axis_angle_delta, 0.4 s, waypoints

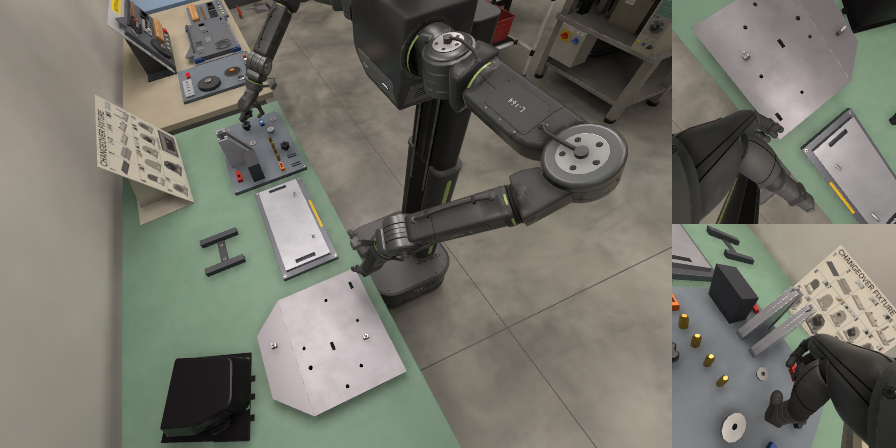R 452 -378 979, 0 0 -100, 95 31 0, 22, tips 14 15 91, 13 64 92, 5 37 61, -8 34 55, -18 33 50. L 350 330 1022, 23 -84 -48, -17 -53 83, 81, tips 13 11 103, 17 -89 104, 3 -90 105, -11 -90 102, -24 -88 86. Base. Camera 469 699 1701, -13 -56 -82, -92 38 -11

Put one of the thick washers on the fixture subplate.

right position: 3.5 1.2 -5.1; rotation: -0.03 0.02 -1.00 2.9; gripper: 2.3; thumb: 0.0 -0.1 -0.1; index: 0.0 0.0 0.0; middle: 0.0 0.0 0.0; ring: 0.0 0.0 0.1; little: 0.0 0.0 0.0
left position: 0.2 0.1 -0.1; rotation: -0.56 0.81 -0.15 0.1; thumb: 0.0 0.0 0.0; index: 0.0 0.0 0.0; middle: 0.0 0.1 0.0; ring: 0.0 0.1 0.0
